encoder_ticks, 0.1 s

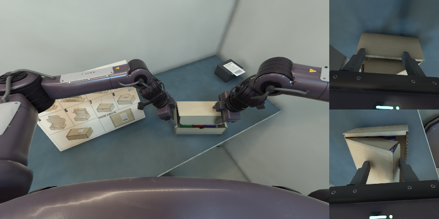R joints 114 65 -123 126 -63 -7 57, 430 -232 921, 24 11 -96, -97 1 -24, 61. L joints 79 28 -92 99 -60 -2 69, 448 -41 881, 0 -44 -90, 100 2 0, 79. Torso joints 720. Base. Head 0 56. Camera 123 0 1419, 56 0 -83, 0 -100 0
3346,2787,646,3482,1337,1966,2700,61,2947,2361,1002,3170,1364,2029,2832,79,720,0,0,2048,2047,2686

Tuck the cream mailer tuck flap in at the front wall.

3332,2787,641,3483,1344,1958,2699,60,2942,2354,992,3164,1366,2015,2831,80,719,0,0,2048,2047,2686
